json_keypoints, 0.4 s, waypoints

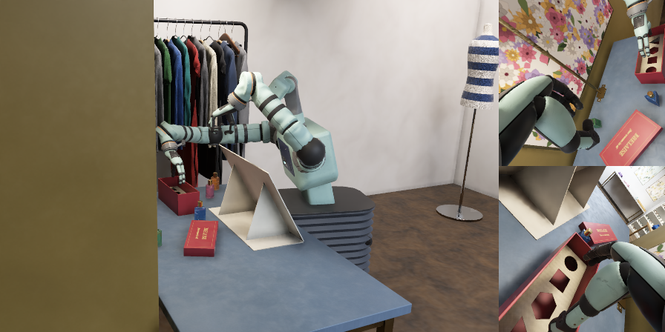R 591 22 112, 0 2 -100, -32 95 2, 81, tips 13 -14 101, 18 92 102, 4 93 103. L 460 342 360, 0 0 -100, -94 34 0, 11, tips 15 -23 90, 14 -56 92, 5 -36 62. Base. Camera 670 1953 707, -18 -95 -27, -98 18 3
{"right": {"points": [591.5, 19.3, 232.3, 606.9, -26.0, 111.3, 575.2, 69.5, 113.4], "thumb": [12.9, -13.7, 101.3], "index": [17.9, 92.5, 102.2], "middle": [3.5, 92.5, 103.3]}, "left": {"points": [460.1, 342.6, 480.2, 445.9, 347.3, 360.2, 474.6, 336.9, 360.3], "thumb": [14.8, -22.9, 90.5], "index": [14.3, -55.9, 91.8], "middle": [5.2, -36.2, 62.0]}, "base": [0.0, 0.0, 0.000]}

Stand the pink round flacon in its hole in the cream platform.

{"right": {"points": [566.1, 4.3, 262.8, 575.9, -42.9, 142.0, 556.4, 55.8, 143.7], "thumb": [13.0, -7.0, 104.6], "index": [17.9, 86.9, 105.4], "middle": [3.5, 85.2, 105.5]}, "left": {"points": [460.3, 342.6, 480.1, 446.0, 347.3, 360.1, 474.8, 336.9, 360.2], "thumb": [14.5, -22.8, 90.5], "index": [14.2, -55.8, 91.7], "middle": [5.2, -36.3, 62.2]}, "base": [0.1, -0.2, 0.000]}
